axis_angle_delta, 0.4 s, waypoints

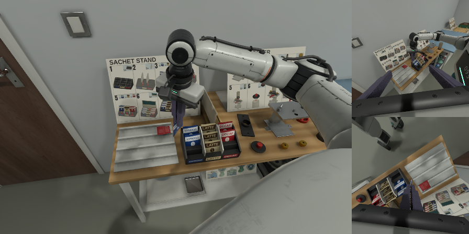R 455 -256 179, 9 -4 -99, 90 43 6, 3. L 333 83 462, 34 -78 -53, -90 -43 7, 128. Base. Camera 139 -44 569, 60 -39 -70, -54 -84 0

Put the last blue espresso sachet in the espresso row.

right position: -3.5 -2.6 0.2; rotation: 0.11 0.27 -0.96 40.1; gripper: 0.6
left position: 0.0 0.0 0.0
base: 0.0 0.0 -0.1
